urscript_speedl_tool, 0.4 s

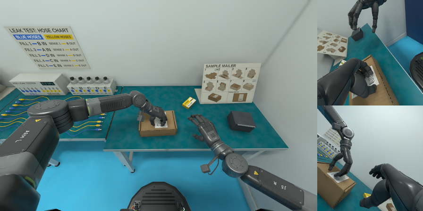R 171 504 309, -30 67 68, -26 -74 61, 80, tips 15 -1 125, 21 94 126, 4 94 126, -13 95 122, -28 96 107. L -5 581 376, -3 100 -5, -99 -4 -10, 30, tips 15 -24 124, 21 -70 125, 4 -70 125, -13 -70 122, -28 -72 109. Base. Head 0 47. Camera 677, 0 74 67, 100 0 0

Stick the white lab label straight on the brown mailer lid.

speedl(in_tool([0.000, 0.000, 0.000, 0.00, 0.00, 0.00]), a=5) # right
rq_move(43) # right
set_thumb([0.000, 0.000, 0.000]) # right
set_index([0.000, 0.000, 0.000]) # right
set_middle([0.000, 0.000, 0.000]) # right
set_ring([0.000, 0.000, 0.000]) # right
set_little([0.000, 0.000, 0.000]) # right
speedl(in_tool([-0.001, 0.003, -0.005, 0.00, 0.00, 0.00]), a=5) # left
rq_move(174) # left
set_thumb([0.000, 0.000, 0.000]) # left
set_index([0.000, 0.000, 0.000]) # left
set_middle([0.000, 0.000, 0.000]) # left
set_ring([0.000, 0.000, 0.000]) # left
set_little([0.000, 0.000, 0.000]) # left
set_base([0.000, 0.000, 0.000])
set_head([0.00, 0.00])
